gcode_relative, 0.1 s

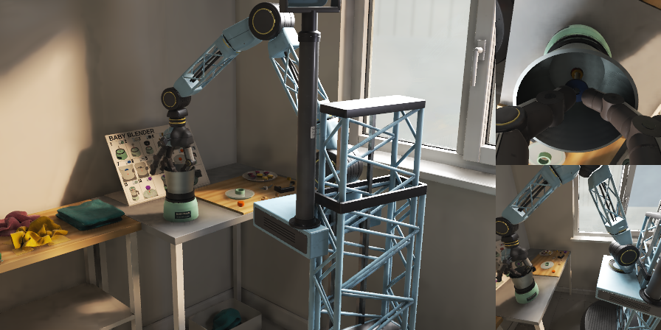R 602 290 176, 0 -1 -100, 87 50 0, 5, tips 0 -15 175, 30 101 173, 0 14 177, -30 100 174. Base. Camera -1301 1128 776, 83 -49 -27, -51 -86 0

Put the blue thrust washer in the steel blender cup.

G91 G1 X0.0 Y0.0 Z0.0 A0.0 B0.0 C0.0 S0.0
